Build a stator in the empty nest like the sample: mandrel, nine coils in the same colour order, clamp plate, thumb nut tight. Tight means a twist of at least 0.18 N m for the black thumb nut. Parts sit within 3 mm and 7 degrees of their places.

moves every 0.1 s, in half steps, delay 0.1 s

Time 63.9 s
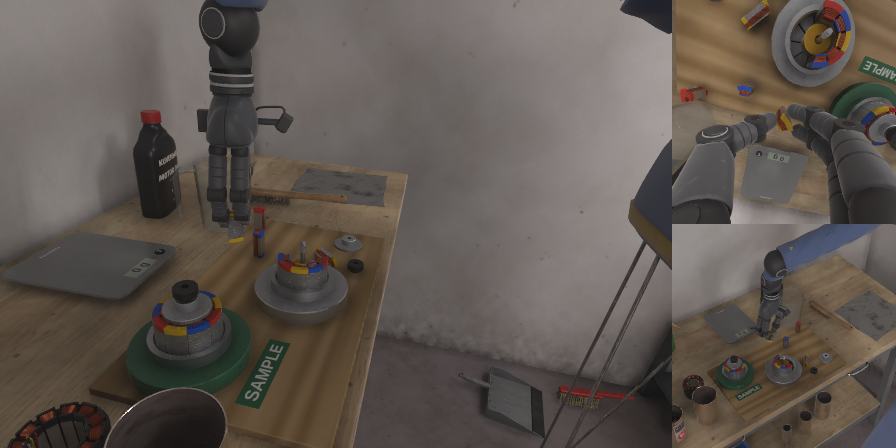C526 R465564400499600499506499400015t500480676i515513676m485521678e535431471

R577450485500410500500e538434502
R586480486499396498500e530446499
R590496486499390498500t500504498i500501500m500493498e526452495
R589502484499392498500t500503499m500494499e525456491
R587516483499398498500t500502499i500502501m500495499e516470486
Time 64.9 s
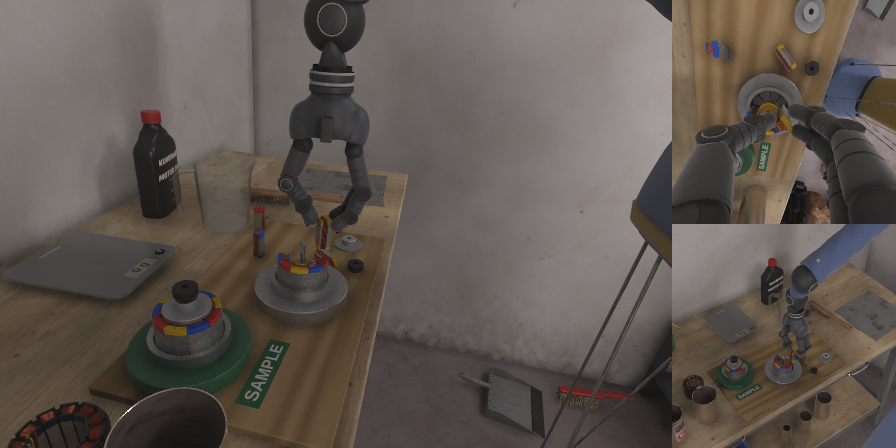C526 R499565394501600499600499494017t500478676i515515677m485521678e546410469

hold
Rt500504499
hold
R501498497m500494498
hold
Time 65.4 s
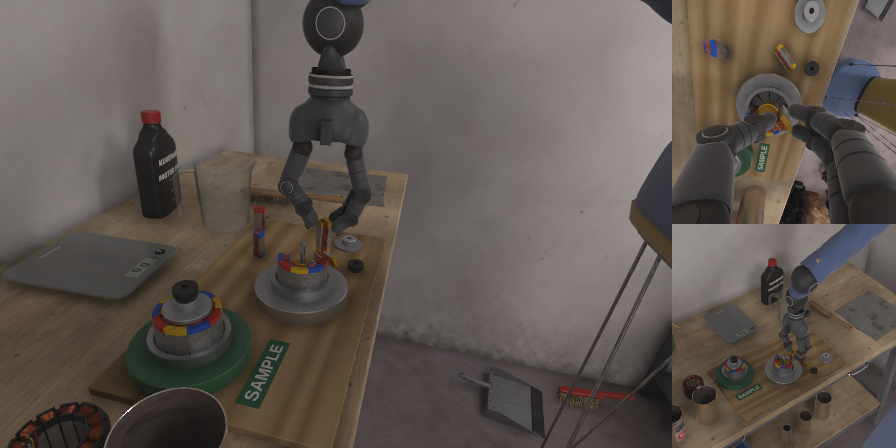C526 R499565394501600499600498494017t500478676i515515677m485521678e545412470

R499498498
Rm500495499
Rt500503499
hold
Rt500502499i500501500
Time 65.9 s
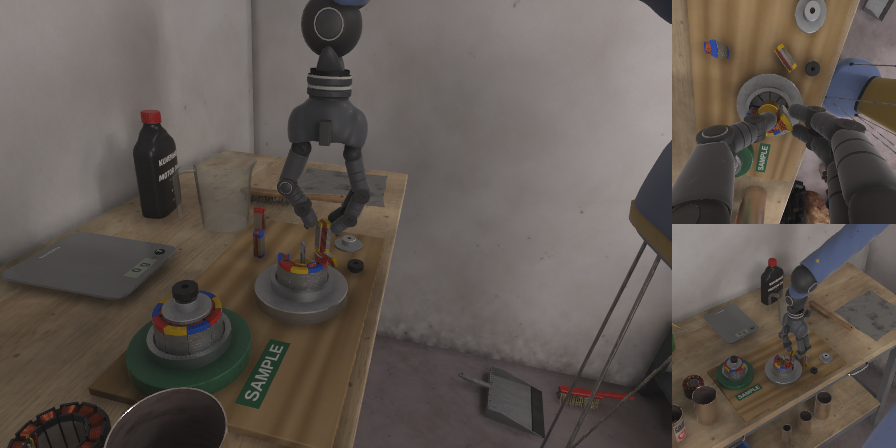C526 R499565394502600499600498494017t500479676i515515677m485521679e545412470

Rm500495498
R502500499m500496498
R502510499m500495498
R502522499t500505499i500499500m500494498
R501526497503500501500t500506498i500497499m500493498
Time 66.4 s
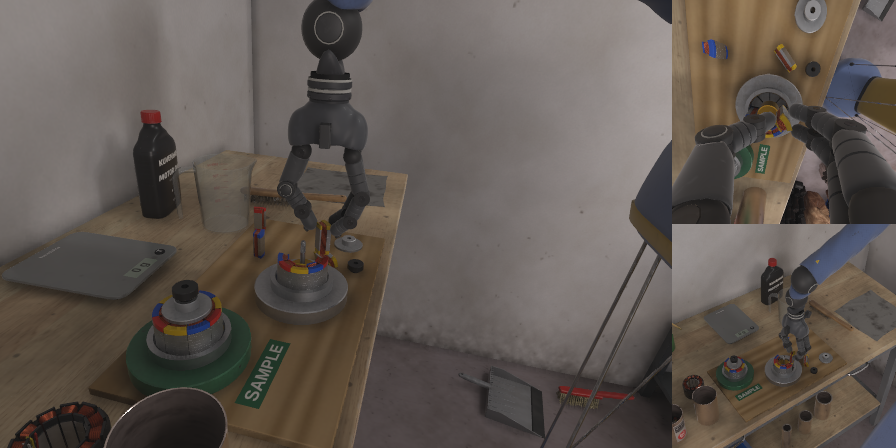C526 R499567394502600499600498494018t500478676i515516677m485521678e544413470

R501526497t500507498e481536506
R502524495t500506498e481544517
R500520496t500505499i500499500e484542518
R501516497t500503499i500501500m500494498e486534513
R502512495e490522507
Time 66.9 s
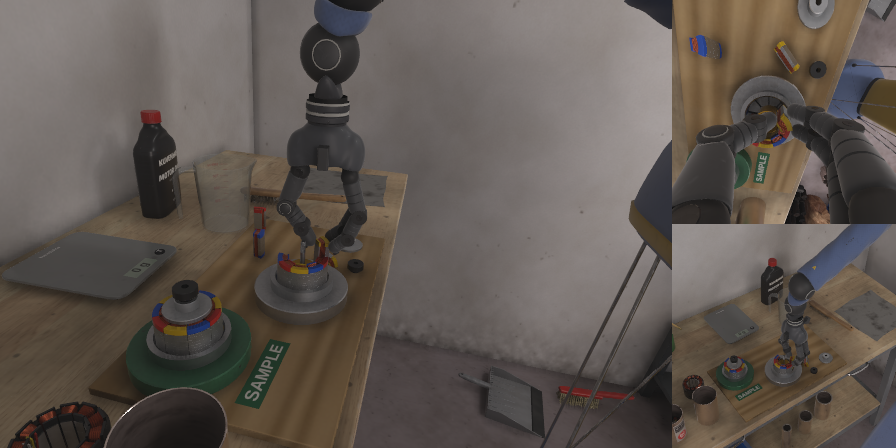C526 R499574394501600500600499494016t500479677i515513676m485521678e540421472

R502514495t500502500i500502501m500495499e491516500
R500514496i500502501m500496499e492512497
R501512497i500502501
R502512499t500502499
R502508499i500502500m500497499
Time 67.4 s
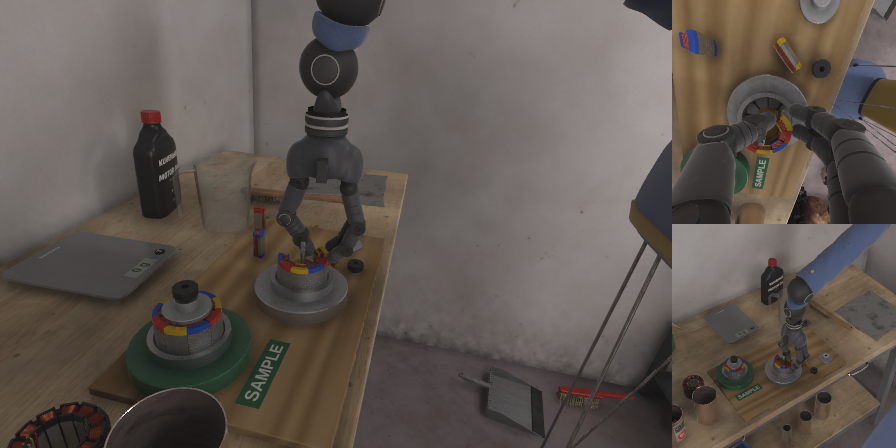C526 R499578394501600500600499494018t500478677i515515677m485521679e538425471

Rt500501499
hold
hold
Rt500503499i500498500m500495498
Rt500502499i500499500m500497499
Rt500499500i500501500m500501500
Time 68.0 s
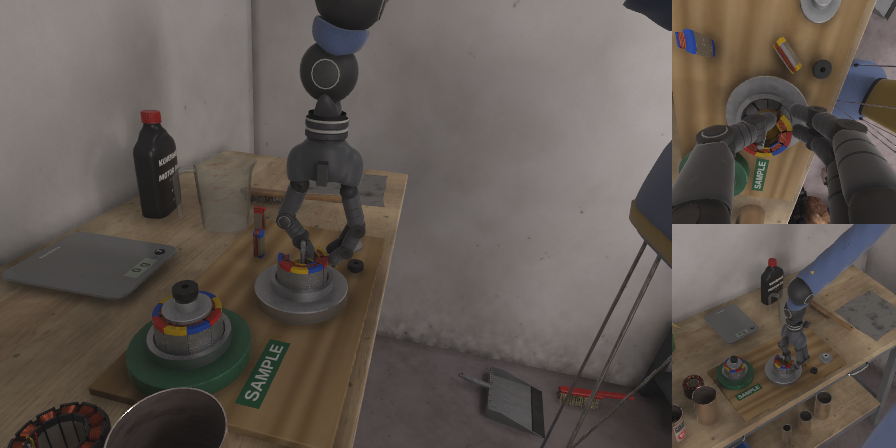C526 R499579394501600500600499494018t500478677i515516677m485521678e538426472

R503500497t500498500i500503500m500502500
R503494497t500496500i500504500m500503500
R501472497t500495500i500505500m500504500
R493450503500506500500t500494500i500508500m500505500
R468450527500524500500t500497500m500503499
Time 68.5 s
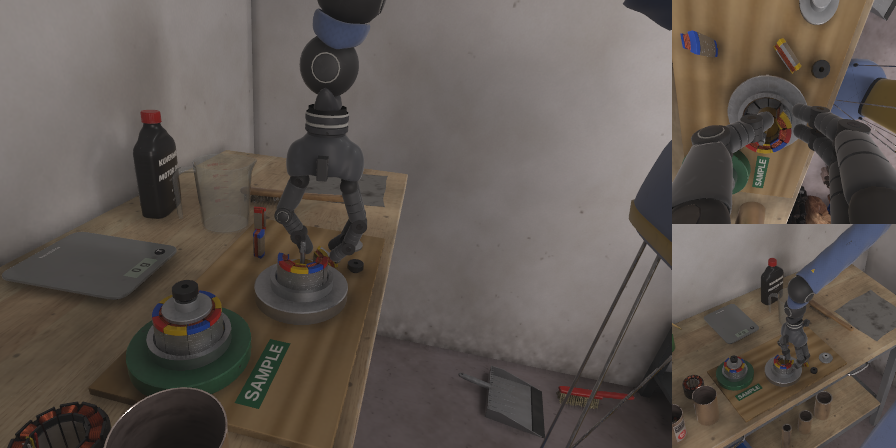C526 R498576394501600500600499493027t500474676i515521677m485525679e538425472

R438466552501542502500e515498533
R417484570501552502500i500502501e508516533
R410496573501556502500e501528530
R414508572500558500500e493540527
R421514564501552502500e488544523
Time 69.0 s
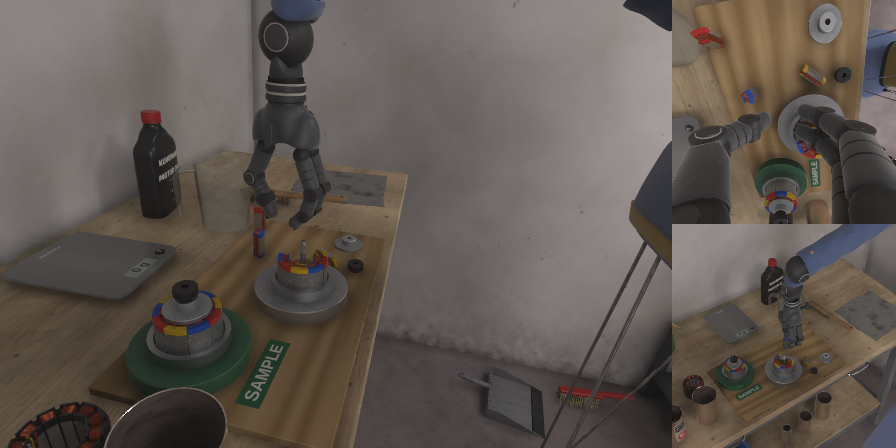C526 R480570410501600499588499453033t500472676i515527678m485527678e542425480

R449530543503534501500e484560523
R476538520503518501500e481568522
R494528505e487550515
hold
R502496495501500502500
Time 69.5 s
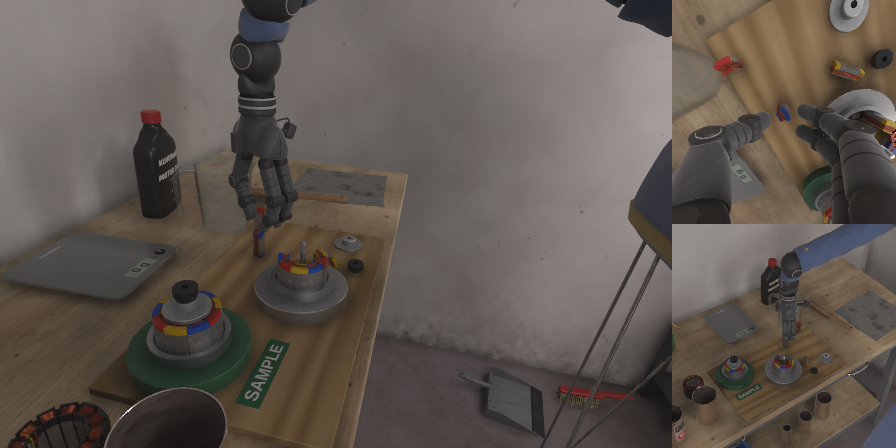C526 R470578419501600500575499434033t500472676i515527678m485527678e539438486

hold
R503500497
R504514498
R504528498
R503532497
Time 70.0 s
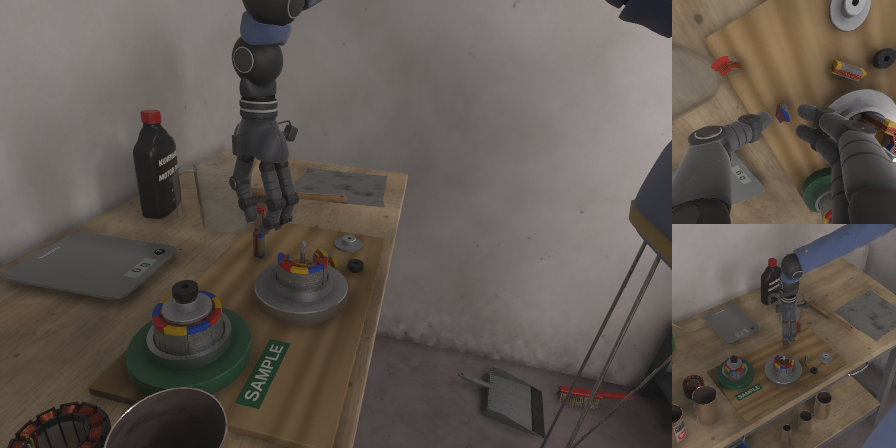C526 R470579419500600500575500434033t500472676i515527678m485527678e539439486

R501528497
R501516497
hold
hold
hold
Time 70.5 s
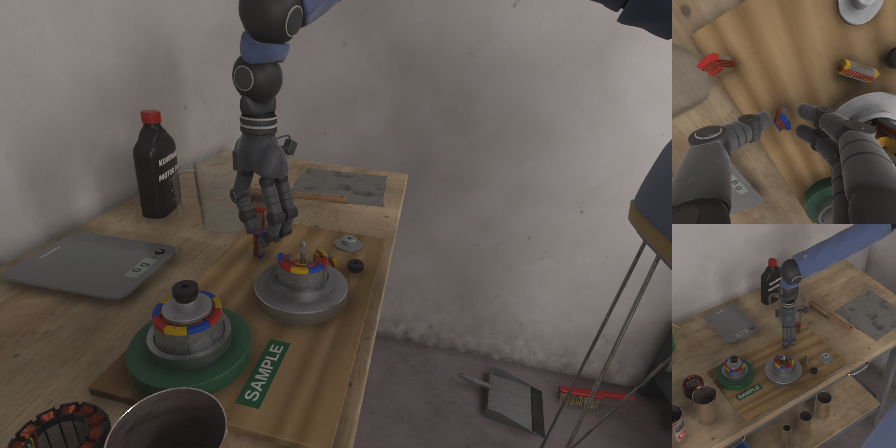C526 R470585419500600500575500434033t500472676i515527678m485527678e537443486

R502498499
hold
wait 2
Rt500505500i500494500m500496501
hold
Rt500505500i500494500m500496500
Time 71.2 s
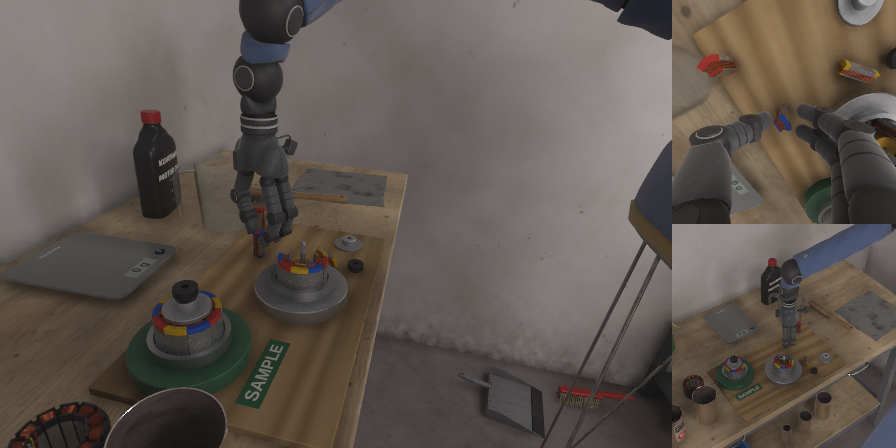C526 R470585419500600500575500434029t500474676i515524678m485526678e537443486

Rt500504500i500496500m500494500
Rt500502499i500498499m500497499
Rt500505499i500496499m500495499
Rt500507497i500494498m500494498
hold
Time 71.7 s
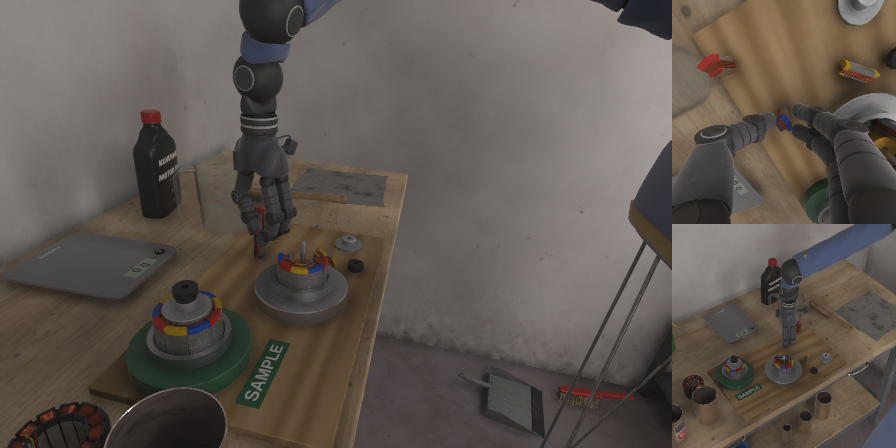C526 R470585419500600500575500434019t500478676i515518678m485522678e537443486

Rt500507498i500496499m500493498
R504496498t500506499
hold
Ri500499500m500492498
Rt500505498m500493498
